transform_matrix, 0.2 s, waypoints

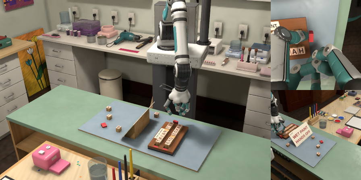R 476 171 92, -12 -10 -99, -45 89 -3, 30, tips 0 -37 147, -14 4 118, 9 13 147, -10 13 147, 20 7 91. Base. Camera 1795 496 927, -82 -34 -46, -37 93 -4
matrix: -0.884 -0.452 -0.122 0.476 -0.443 0.891 -0.097 0.171 0.152 -0.031 -0.988 0.092; gripper: 0.030; thumb: 0.000 -0.037 0.147; index: -0.014 0.004 0.118; middle: 0.009 0.013 0.147; ring: -0.010 0.013 0.147; little: 0.020 0.007 0.091
base: 0.000 0.000 0.000

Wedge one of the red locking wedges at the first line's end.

matrix: -0.991 -0.126 -0.040 0.476 -0.125 0.992 -0.018 0.172 0.042 -0.012 -0.999 0.077; thumb: 0.000 -0.036 0.146; index: -0.017 0.005 0.115; middle: 0.010 0.014 0.147; little: 0.020 0.007 0.093
